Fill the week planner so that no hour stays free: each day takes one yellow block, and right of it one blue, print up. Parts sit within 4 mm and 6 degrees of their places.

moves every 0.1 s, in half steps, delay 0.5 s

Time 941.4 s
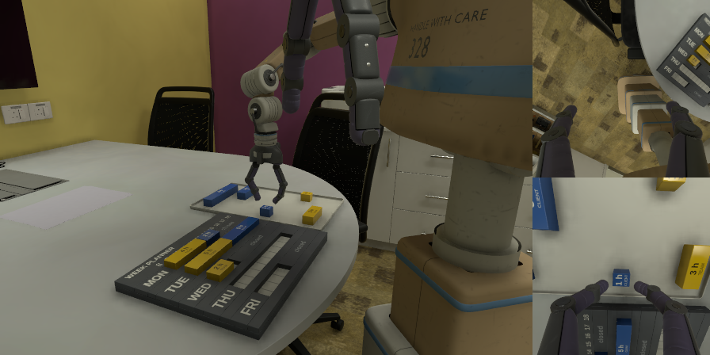C517 R498583480500600500590500456037t500473646i500527647e527480513 L509504318500600500479500598126t500575646i500426647e546430279

R502508500
hold
hold
hold
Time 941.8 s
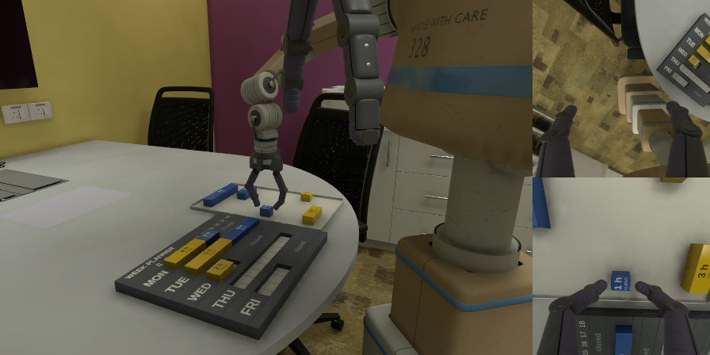C517 R499588479500600500590500456041t500471646i500528647e525483511 L509504318500600500479500598126t500575646i500426647e546430279

Rt500505500i500495500
hold
Rt500505500i500495500
Rt500505500i500495500
Rt500505500i500495500
Rt500505500i500495500
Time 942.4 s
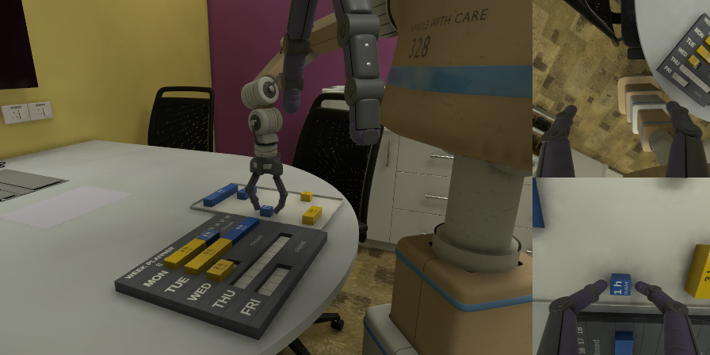C517 R499590479500600500590500456040t500471646i500528647e525483511 L509504318500600500479500598126t500575646i500426647e546430279

Rt500503499i500494498
Rt500510496i500484494
Rt500516493i500475489
Rt500517493i500475489
